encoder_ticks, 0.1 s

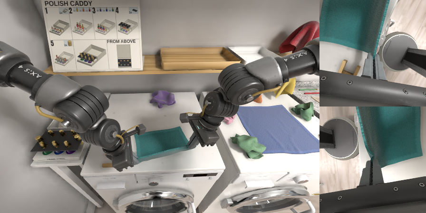R joints 119 29 -125 128 -44 7 -96, 421 -143 103, -1 26 -97, 98 20 5, 3. L joints 115 17 -120 137 -45 -11 -55, 376 74 88, 10 -29 -95, -98 -20 -4, 3. Torso joints 704. Base. Head -3 41. Camera 134 -4 558, 75 -4 -66, -5 -100 0
3405,2374,624,3508,1548,2132,960,3,3361,2238,684,3610,1541,1927,1418,3,704,0,0,2048,2014,2518

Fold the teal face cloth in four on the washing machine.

3404,2370,623,3497,1546,2144,952,1,3361,2243,684,3602,1542,1937,1412,1,704,0,0,2048,2015,2517
